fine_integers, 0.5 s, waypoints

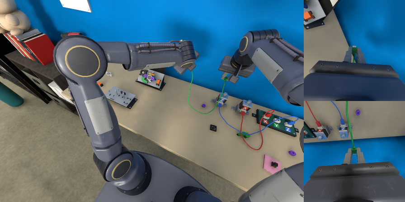R 586 -84 1091, 42 1 -91, -1 100 0, 15. L 592 108 1090, 74 1 -68, 62 -41 67, 15. Base. Camera 40 35 1458, 55 28 -79, 46 -89 0
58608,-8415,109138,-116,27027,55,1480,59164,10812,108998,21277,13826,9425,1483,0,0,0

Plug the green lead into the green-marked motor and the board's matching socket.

55102,-15514,109141,-49,27052,41,0,55806,7373,108929,17759,17575,7383,0,9,-4,-1
